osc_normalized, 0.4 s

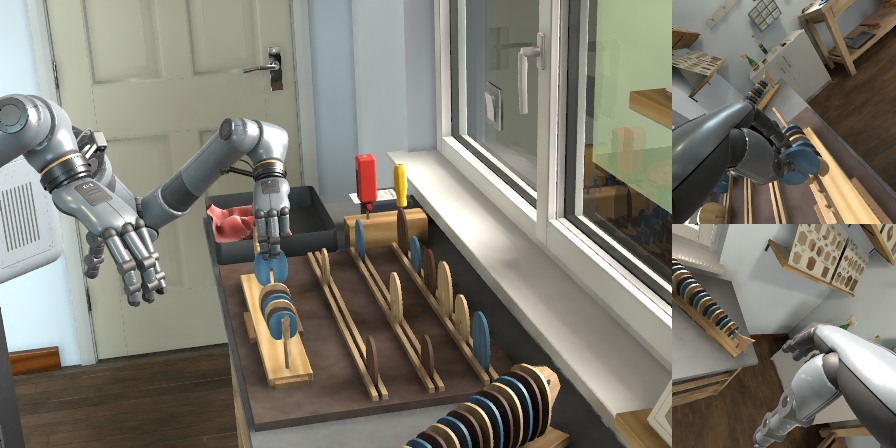R 605 -135 1209, 0 0 -100, 100 0 0, 96, tips 17 -13 122, 29 106 123, 6 107 125, -18 107 121. L 351 426 1003, 11 -10 -99, -69 71 -15, 0, tips 17 -40 123, 24 -57 124, 6 -55 125, -14 -42 56. Base. Camera 1607 -946 1727, -58 73 -34, 79 61 -5

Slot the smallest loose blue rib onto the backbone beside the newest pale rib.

[0.000, 0.000, 0.000, 0.000, 0.000, 0.000, -1.00, 0.000, 0.000, 0.000, 0.000, 0.000, 0.000, 0.000, 0.000, 0.000, 0.000, 0.000, 0.000, 0.002, 0.014, -0.173, -0.018, 0.009, -0.055, 0.99, 0.004, 0.007, 0.009, 0.000, 0.007, -0.008, 0.000, 0.000, 0.000, -0.001, -0.006, 0.001, 0.000, 0.000, 0.000]
